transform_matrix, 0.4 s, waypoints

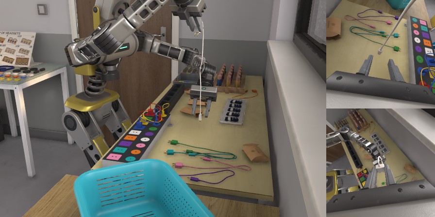R 524 -111 1204, 9 64 -77, 99 -13 0, 22. L 522 -39 849, 14 -69 -71, -97 -23 3, 44. Base. Camera 981 -1195 1320, -45 82 -34, 88 48 0
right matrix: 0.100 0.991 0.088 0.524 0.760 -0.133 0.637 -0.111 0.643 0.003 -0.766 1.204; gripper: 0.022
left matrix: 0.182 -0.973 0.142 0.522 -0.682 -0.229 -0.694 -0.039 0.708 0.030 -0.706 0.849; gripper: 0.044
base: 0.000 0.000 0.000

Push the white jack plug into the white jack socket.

right matrix: 0.099 0.991 0.088 0.524 0.759 -0.132 0.637 -0.111 0.643 0.003 -0.766 1.204; gripper: 0.000
left matrix: 0.182 -0.973 0.144 0.528 -0.685 -0.231 -0.691 -0.060 0.706 0.027 -0.708 0.848
